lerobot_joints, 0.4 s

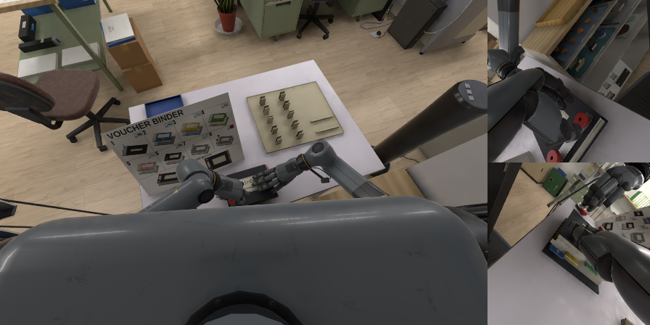R joints -1 34 -30 68 -88 69 58, 323 -156 725, -2 24 -97, -25 94 24, 28, tips 58 103 74, 33 143 96, 6 154 100, -22 143 99. L joints -8 37 -53 124 41 -62 -48, 250 26 809, 1 0 -100, 15 99 0, 36, tips 17 -21 123, 26 -73 125, 6 -73 124, -13 -40 67. Torso joints 771. Base. Head -4 68. Camera 105 -4 1500, 38 -3 -93, -7 -100 0
{"right_j1.pos": -1.4, "right_j2.pos": 34.4, "right_j3.pos": -29.9, "right_j4.pos": 68.5, "right_j5.pos": -87.8, "right_j6.pos": 68.8, "right_j7.pos": 57.8, "right_grip.pos": 30, "right_thumb_x.pos": 58.1, "right_thumb_y.pos": 103.4, "right_thumb_z.pos": 73.7, "right_index_x.pos": 33.3, "right_index_y.pos": 142.6, "right_index_z.pos": 96.4, "right_middle_x.pos": 5.6, "right_middle_y.pos": 153.9, "right_middle_z.pos": 100.4, "right_ring_x.pos": -21.7, "right_ring_y.pos": 143.1, "right_ring_z.pos": 98.5, "left_j1.pos": -8.0, "left_j2.pos": 36.9, "left_j3.pos": -52.8, "left_j4.pos": 123.6, "left_j5.pos": 41.3, "left_j6.pos": -61.7, "left_j7.pos": -48.4, "left_grip.pos": 37, "left_thumb_x.pos": 17.1, "left_thumb_y.pos": -20.9, "left_thumb_z.pos": 123.1, "left_index_x.pos": 25.9, "left_index_y.pos": -73.3, "left_index_z.pos": 124.7, "left_middle_x.pos": 5.6, "left_middle_y.pos": -73.0, "left_middle_z.pos": 124.1, "left_ring_x.pos": -13.1, "left_ring_y.pos": -40.2, "left_ring_z.pos": 66.9, "t1.pos": 770.8, "forward.pos": 0.0, "left.pos": 0.0, "turn_left.pos": 0.0, "pan.pos": -3.8, "tilt.pos": 67.9}

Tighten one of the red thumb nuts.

{"right_j1.pos": -1.1, "right_j2.pos": 34.8, "right_j3.pos": -31.0, "right_j4.pos": 69.0, "right_j5.pos": -90.8, "right_j6.pos": 66.5, "right_j7.pos": 60.5, "right_grip.pos": 14, "right_thumb_x.pos": 57.8, "right_thumb_y.pos": 103.6, "right_thumb_z.pos": 73.7, "right_index_x.pos": 32.4, "right_index_y.pos": 135.6, "right_index_z.pos": 103.6, "right_middle_x.pos": 5.6, "right_middle_y.pos": 140.8, "right_middle_z.pos": 112.5, "right_ring_x.pos": -21.7, "right_ring_y.pos": 140.6, "right_ring_z.pos": 100.9, "left_j1.pos": -7.6, "left_j2.pos": 36.6, "left_j3.pos": -52.7, "left_j4.pos": 122.9, "left_j5.pos": 42.0, "left_j6.pos": -62.0, "left_j7.pos": -48.2, "left_grip.pos": 37, "left_thumb_x.pos": 17.1, "left_thumb_y.pos": -20.7, "left_thumb_z.pos": 123.2, "left_index_x.pos": 25.7, "left_index_y.pos": -72.9, "left_index_z.pos": 124.0, "left_middle_x.pos": 5.6, "left_middle_y.pos": -73.1, "left_middle_z.pos": 124.1, "left_ring_x.pos": -13.1, "left_ring_y.pos": -40.1, "left_ring_z.pos": 66.2, "t1.pos": 770.1, "forward.pos": 0.0, "left.pos": 0.0, "turn_left.pos": 0.0, "pan.pos": -3.8, "tilt.pos": 67.9}
